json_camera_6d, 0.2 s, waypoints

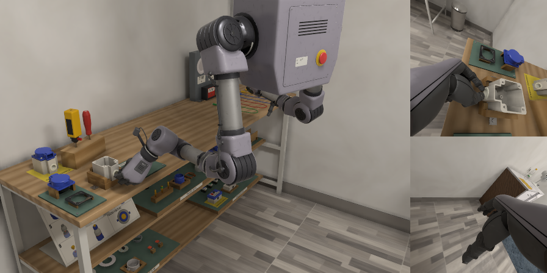R 370 -113 1781, -1 90 43, 99 -5 13, 96, tips 15 -12 123, 26 105 124, 5 106 125, -16 106 122, -40 102 103. L -306 135 1286, -64 29 71, 31 -75 58, 0, tips 13 -38 124, 21 -53 125, 5 -43 74, -11 -40 66, -27 -37 60. Base. Camera 1455, 1 -92 -39
{"right": {"position": [0.370, -0.113, 1.781], "rotation": [-0.136, -0.427, 0.894, 0.991, -0.051, 0.127], "gripper": 0.096, "thumb": [0.015, -0.012, 0.123], "index": [0.026, 0.105, 0.124], "middle": [0.005, 0.106, 0.125], "ring": [-0.016, 0.106, 0.122], "little": [-0.040, 0.102, 0.103]}, "left": {"position": [-0.306, 0.135, 1.286], "rotation": [-0.708, -0.589, -0.389, 0.306, -0.752, 0.583], "gripper": 0.000, "thumb": [0.013, -0.038, 0.124], "index": [0.021, -0.053, 0.125], "middle": [0.005, -0.043, 0.074], "ring": [-0.011, -0.040, 0.066], "little": [-0.027, -0.037, 0.060]}, "base": [0.000, 0.000, 0.000]}

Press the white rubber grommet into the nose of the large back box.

{"right": {"position": [0.365, -0.116, 1.784], "rotation": [-0.136, -0.430, 0.893, 0.991, -0.048, 0.128], "gripper": 0.096, "thumb": [0.015, -0.012, 0.123], "index": [0.026, 0.105, 0.124], "middle": [0.005, 0.106, 0.125], "ring": [-0.016, 0.106, 0.122], "little": [-0.040, 0.102, 0.103]}, "left": {"position": [-0.315, 0.130, 1.293], "rotation": [-0.702, -0.594, -0.393, 0.317, -0.755, 0.574], "gripper": 0.012, "thumb": [0.019, -0.026, 0.125], "index": [0.022, -0.068, 0.126], "middle": [0.005, -0.043, 0.074], "ring": [-0.011, -0.040, 0.066], "little": [-0.027, -0.038, 0.060]}, "base": [0.000, 0.000, 0.000]}
